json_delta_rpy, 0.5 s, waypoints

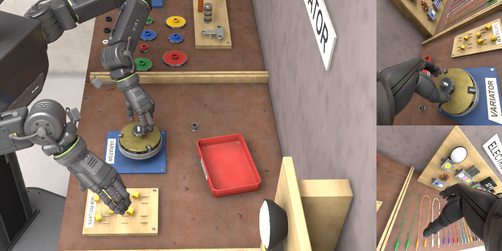R 561 -307 342, 0 0 -100, 100 0 0, 81, tips 13 -10 103, 18 89 104, 3 90 105, -11 90 102, -24 88 86. L 422 105 117, 0 0 -100, -90 43 0, 52, tips 12 -7 105, 20 -71 105, 5 -74 105, -9 -34 56, -18 -33 50. Base. Camera 979 -905 1235, -27 66 -70, 92 39 1

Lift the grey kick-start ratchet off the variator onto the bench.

{"left": {"position": {"x": -0.1, "y": -0.5, "z": -20.3}, "rotation": {"roll": 0.0, "pitch": -0.1, "yaw": 0.0}, "grip": 0.60, "thumb": {"thumb_x": 0.3, "thumb_y": -0.9, "thumb_z": 0.1}, "index": {"index_x": 0.0, "index_y": 1.9, "index_z": -0.1}, "middle": {"middle_x": 0.0, "middle_y": 2.7, "middle_z": 0.0}, "ring": {"ring_x": 1.0, "ring_y": 0.0, "ring_z": 0.0}, "little": {"little_x": 1.0, "little_y": 0.0, "little_z": 0.0}}, "base": {"forward": 0.0, "left": -0.1, "turn_left": 0.0}}
